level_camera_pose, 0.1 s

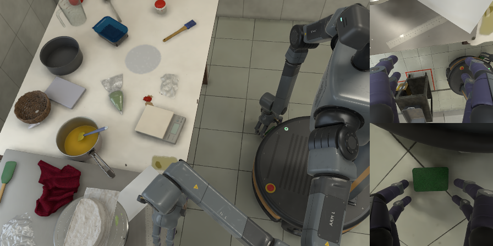R 302 1920 954, 10 99 -12, -79 0 -62, 103, tips 22 -61 176, 22 61 176, -22 61 176, -22 -62 176. L -149 1148 266, 0 100 0, 34 0 94, 151, tips 22 88 176, 22 -88 176, -22 -88 176, -22 88 176. Camera 1952, -9 88 47, 100 10 0
R576980488510599488421500438103t500500500i500500500m500500500r500500500 L463787316500600500534500594151t500500500i500500500m500500500r500500500

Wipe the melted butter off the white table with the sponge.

R576981488509599488421500438104
